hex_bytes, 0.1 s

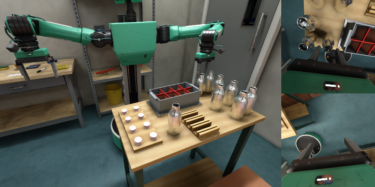R -469 209 584, 0 100 0, -96 0 -28, 110. L 383 299 814, 0 100 -1, -93 0 -36, 52. Base. Camera 466, -2 48 88, 100 4 0

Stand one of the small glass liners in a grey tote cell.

8008008008008008000008077FF84D800800800877800800800
